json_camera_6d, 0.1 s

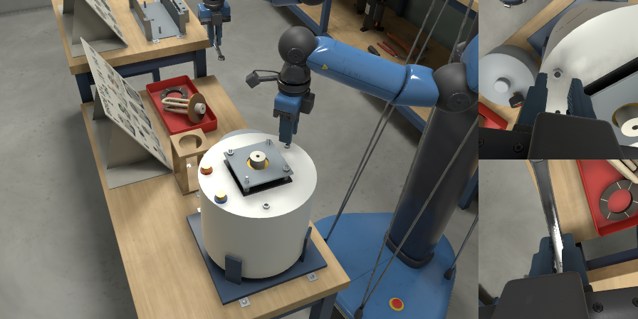R -79 -387 1502, -1 72 69, -97 17 -18, 13. L 112 -61 1055, -1 72 70, -41 63 -66, 26. Base. Camera 1691, 1 -72 -69
{"right": {"position": [-0.079, -0.387, 1.502], "rotation": [0.247, 0.674, -0.696, -0.969, 0.168, -0.181], "gripper": 0.013}, "left": {"position": [0.112, -0.061, 1.055], "rotation": [0.912, 0.289, -0.292, -0.411, 0.632, -0.657], "gripper": 0.026}, "base": [0.000, 0.000, 0.000]}

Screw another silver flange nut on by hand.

{"right": {"position": [-0.079, -0.387, 1.502], "rotation": [0.247, 0.674, -0.696, -0.969, 0.168, -0.181], "gripper": 0.000}, "left": {"position": [0.112, -0.053, 1.062], "rotation": [0.912, 0.289, -0.291, -0.410, 0.633, -0.657], "gripper": 0.023}, "base": [0.000, 0.000, 0.000]}
